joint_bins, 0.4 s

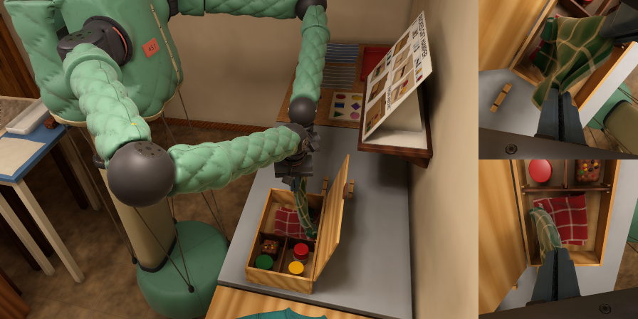R joints 93 51 -119 118 80 -60 -34, 645 -214 254, 1 11 -99, -98 -21 -3, 3. L joints 82 19 -105 105 -102 69 -160, 648 -120 251, -1 -11 -99, -93 -37 5, 3. Torso joints 933. Base. Camera 800 -1072 1129, -27 71 -65, 96 28 -10

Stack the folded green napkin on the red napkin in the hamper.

127 129 127 130 125 129 130 11 127 128 127 130 126 127 130 3 128 128 128 128
